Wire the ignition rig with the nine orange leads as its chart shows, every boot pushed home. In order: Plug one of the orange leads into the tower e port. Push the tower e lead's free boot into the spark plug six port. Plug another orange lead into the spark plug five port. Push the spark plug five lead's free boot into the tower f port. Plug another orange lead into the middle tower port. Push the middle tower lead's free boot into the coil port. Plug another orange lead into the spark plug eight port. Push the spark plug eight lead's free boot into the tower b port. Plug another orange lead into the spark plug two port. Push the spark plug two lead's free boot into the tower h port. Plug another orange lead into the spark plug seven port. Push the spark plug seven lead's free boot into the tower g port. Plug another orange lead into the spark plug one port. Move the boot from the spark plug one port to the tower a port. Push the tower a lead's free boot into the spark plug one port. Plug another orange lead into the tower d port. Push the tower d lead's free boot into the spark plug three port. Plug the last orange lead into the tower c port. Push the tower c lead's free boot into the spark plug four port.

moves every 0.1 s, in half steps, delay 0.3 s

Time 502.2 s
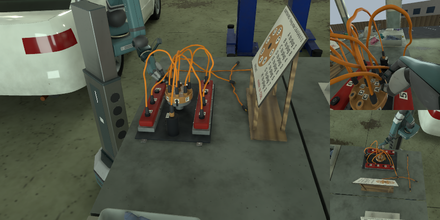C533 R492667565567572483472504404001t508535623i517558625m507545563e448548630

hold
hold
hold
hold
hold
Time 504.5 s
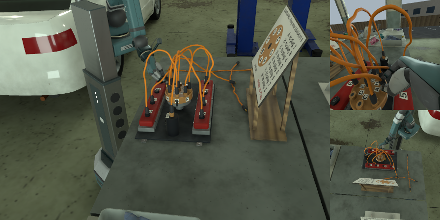C533 R492667565567572483472504404001t507535623i517558625m507545563e448548630

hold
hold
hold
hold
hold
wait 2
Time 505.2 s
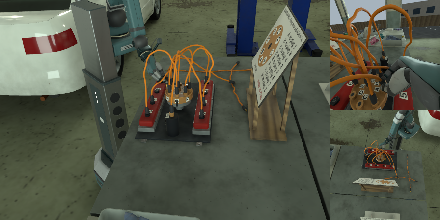C533 R492667565567572483472504404001t506535623i517558625m507545563e448548630

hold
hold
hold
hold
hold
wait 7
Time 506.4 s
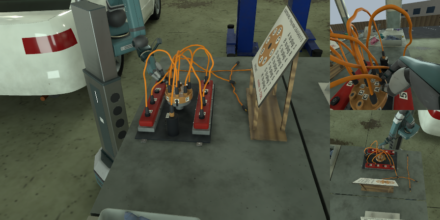C533 R492667565567572483472504404001t506535623i517557625m507545563e448548630

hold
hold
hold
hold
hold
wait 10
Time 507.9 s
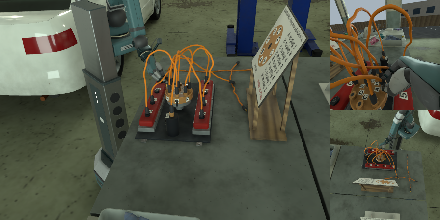C533 R492667565567572483472504404001t506535623i517557625m507545563e448548630

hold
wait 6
R501500499508504497500
R501502499517510493500
R500502497524516492500
R500502497528520490500
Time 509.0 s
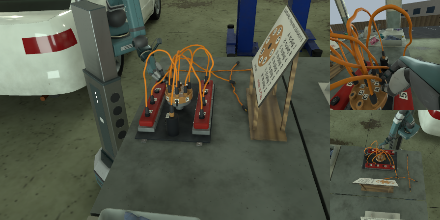C533 R492667565567572484471506404001t506535623i517557625m507545563e448547630

R500502497532524488500
R501502499529524489500
R501500499524520492500
R501500499518516495500
R500500500513508498500
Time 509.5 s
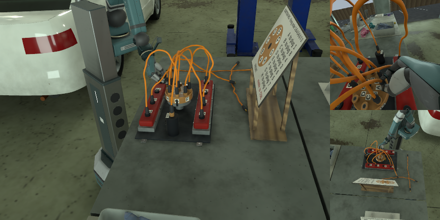C533 R492667565571569488458529414000t505536622i517557625m507545563e447546632

hold
hold
R501500499500500500500t515532487i505469483
hold
hold
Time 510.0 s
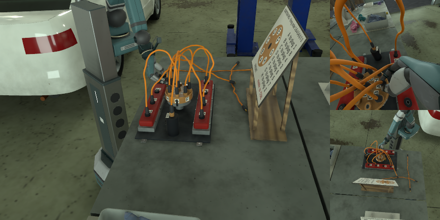C533 R492667565573568489452539422000t503536622i517556625m507545563e447545633

hold
hold
hold
hold
hold
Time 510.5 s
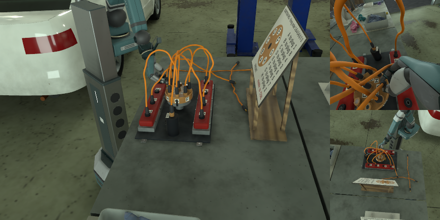C533 R492667565573568489452539422000t499537621i518552624m507545563e447545633

hold
hold
hold
Rt521518494i503482490
Rt510507498i500501502
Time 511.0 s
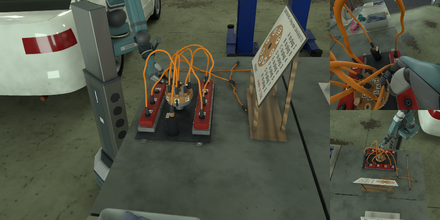C533 R492667565573568489452540422000t496547617i519545621m507545563e447545633

Rt509508497i500499501
Rt506485509i496519512m500498512
Rt505481509
Rt505483508i497516509
Rt503490504m499500502
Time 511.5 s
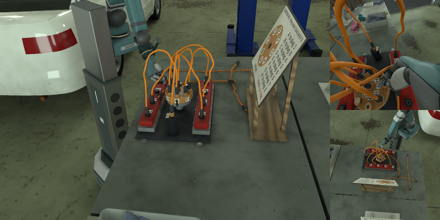C533 R493667565573568489452540422000t511558616i521531615m507546563e447545633

R495498506500498503500t502479503i496528505m499500501
R489494515500496506500t506469503i496545503
R477486525501488514500t504461503i497561498
R468482536501478523500t505466501i500551493
R465482536500466530500i501532493
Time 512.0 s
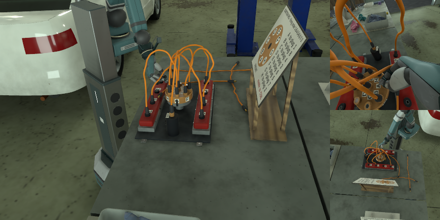C533 R492667566572569491452539421001t510535623i516559625m506544574e446544634

R468486533496458534500
R473490527493452534500i501504500
R478496521492448536500i500497503
R485498514490448534500i500493504
R489502509490448532500i499486505
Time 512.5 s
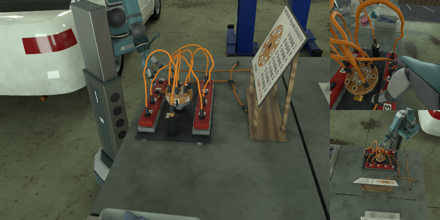C533 R483664575555584506467528410060t515502624i516610618m506544574e441540642

R492504506489448530500i499486504
R493506505487446529500i499489503
R496508504485446529500
R496510504483446528500
R497512503482446526500
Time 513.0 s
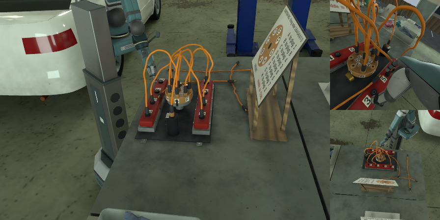C533 R479664578523596516506515401054t515501624i515596624m506544574e440538644

R497514500482448526500
R497516500480448525500
R497518500477448525500
R499520501476450524500
R500524500471452523500
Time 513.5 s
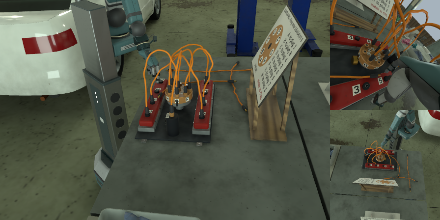C533 R476667578493600504549507413052t515501624i515593625m506544574e441539643

R500528500467452522500
R500534500464454522500
R503536500463460518500
R504538501462468512500
R503534503468476509500
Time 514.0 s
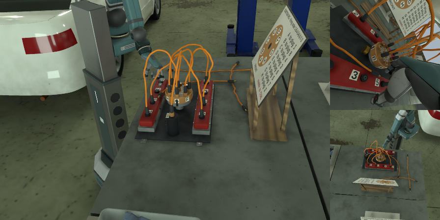C533 R475673577477593472581503442052t515501624i515592625m506544574e444542639

R501526501473484506500
R501516501485490502500
hold
hold
hold
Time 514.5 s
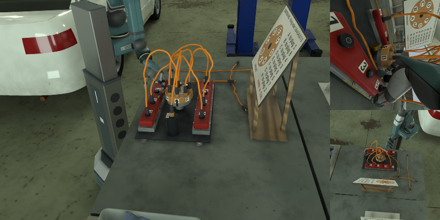C533 R476681576479579442593498462052t515501624i515592625m506544574e451550628

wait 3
R501508499494496500500
R504514498489494501500
R504520498486492501500
R504522498485492502500
R501522499485492502500
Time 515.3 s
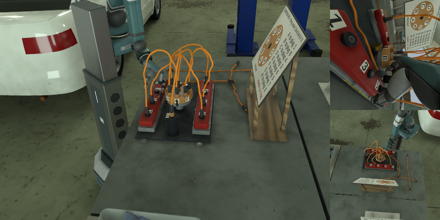C533 R476682575479576439593497465052t515501624i515592625m506544574e454554624

R500518500486494501500
R500510500492496500500
hold
R500500500
R499500501500500500500
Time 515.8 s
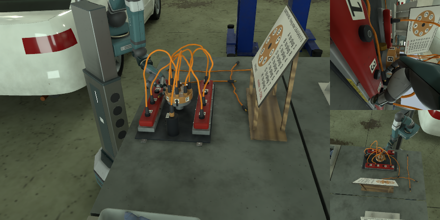C533 R477687575482568429595494470052t515501624i515592625m506544574e458562617

Rt500507500i500494500
Rt500513500i500488500
Rt500513500i500488500
Rt500512500i500488500
Rt500510500i500503500
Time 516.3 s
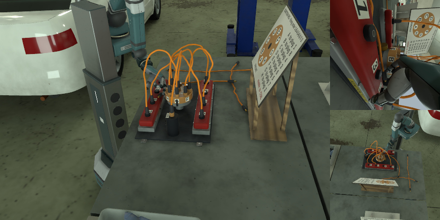C533 R477687575482567428595494471047t515504624i515590625m506544574e458562617

Rt500509500
Rt500508500
Rt500499500i500496500
Rt501507498i501483499m501500498
Rt500503500i500490500m501500500
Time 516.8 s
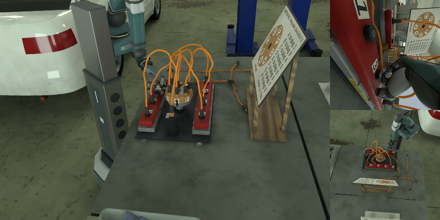C533 R477687575482567428595494471027t515522624i515585625m506544574e458562617

Rt500502500i500488500
Rt500500501i500496500m500500501
Rt500501500i500495500
Rt500506499i501493499
Rt502519495i503481495m500500497
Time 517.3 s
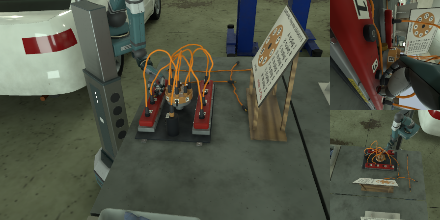C533 R477687575482567428595494471016t515525624i515570625m507544574e458562617

Rt503529489i505471488
R500500500t502522492i503478491m500500497
Rt499491502i497504501m500500502
Rt500493502i492502500
Rt502501500i499496499m499500500
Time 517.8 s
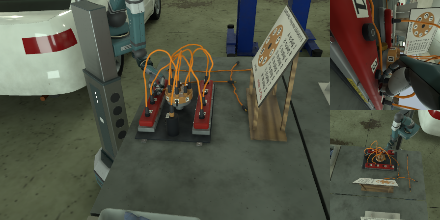C533 R477687574482567428595494471002t516536622i523563625m507544572e458562617

Rt501505499i500494498m500500497
Rt500496501i499502501m500500501
Rt499494501m500500502
Rt499493501i498504501
Rt500497501i500501500m500500501
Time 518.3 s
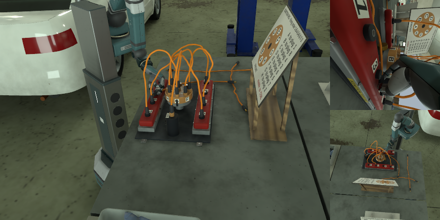C533 R477687574482567428595494471006t516532623i516564625m506544572e458562617

hold
Rt500501500
Ri500499500
R501500499
R503500497
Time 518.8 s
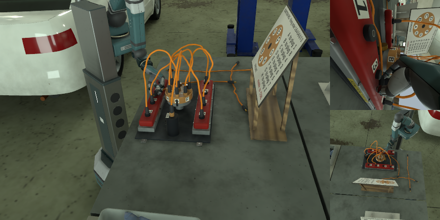C533 R477687575482567428595494471014t515527625i515567626m506544574e458562617

R507500495501500499500
R508500494504500498500
R508500494
R508498494503500497500
R508498494
